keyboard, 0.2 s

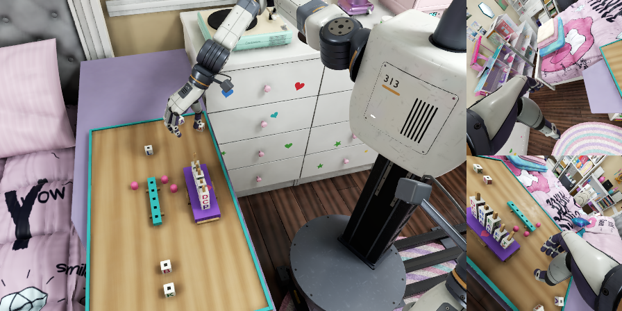R -130 674 762, 0 100 0, -85 0 -53, 42, tips 15 18 124, 21 76 126, 4 76 126, -13 76 122, -28 77 109. L 178 453 105, 0 100 0, 77 0 64, 96, tips 15 12 123, 21 -106 124, 4 -106 125, -13 -107 122, -28 -104 102. Base. Camera 1546, 1 72 70, 100 -1 0

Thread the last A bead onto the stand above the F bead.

R> a13 f15 w45 q4
